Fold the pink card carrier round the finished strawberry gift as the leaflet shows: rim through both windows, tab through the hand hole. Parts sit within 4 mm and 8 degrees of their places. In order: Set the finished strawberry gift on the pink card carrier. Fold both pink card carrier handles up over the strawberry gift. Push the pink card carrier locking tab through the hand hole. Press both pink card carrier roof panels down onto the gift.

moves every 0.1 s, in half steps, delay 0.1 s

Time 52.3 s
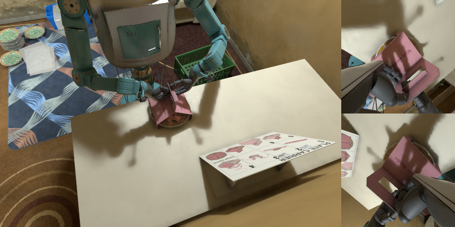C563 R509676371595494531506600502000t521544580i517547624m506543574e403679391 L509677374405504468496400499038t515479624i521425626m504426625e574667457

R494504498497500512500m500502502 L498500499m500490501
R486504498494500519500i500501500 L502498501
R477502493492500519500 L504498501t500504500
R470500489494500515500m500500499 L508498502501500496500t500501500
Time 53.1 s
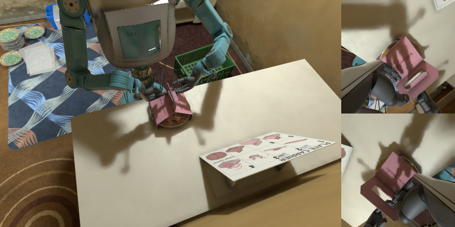C563 R498676368594516530485599495000t521544580i517548625m506544575e399674385 L514674376406510467490401497045t515481625i521425626m504417627e576664458

R427470478492508521500 L562472523507492477500
R430470477492506521500 L563472521507494477500m500504499
R443476481494504515500 L549478517505496483500
R460484486495504509500 L532486512503496488500
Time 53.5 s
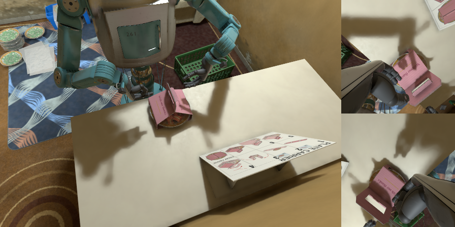C563 R482670363592531523471595490000t521544580i518547624m506544574e390669380 L527669380411527463474404492041t515481625i521425626m504425626e584655462

R481492494498502506500 L517492505502498494500
hold
R500500500
hold
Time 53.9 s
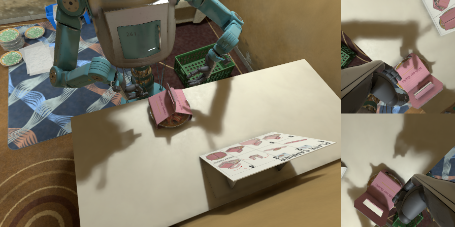C563 R479669362592534521467594489000t521544580i518547624m506544574e387666378 L530668382413530462471405490041t515481625i521425626m504425625e586652463

hold
hold
hold
hold
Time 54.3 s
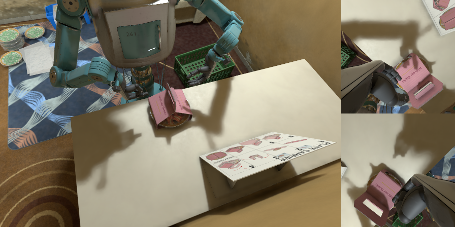C563 R479669362592534521467594489000t521544580i518547624m506544574e387666378 L530668382413530462471405490041t515481625i521425626m504425625e586652463

hold
hold
hold
hold
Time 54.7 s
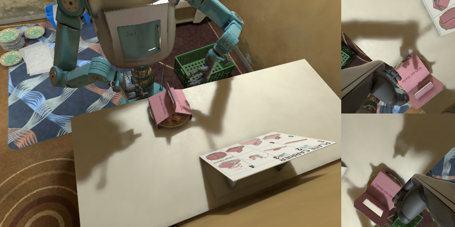C563 R479669362592534521467594489000t521544580i518547624m506544574e387666378 L530668382413530462471405490041t515481625i521425626m504425625e586652463

done
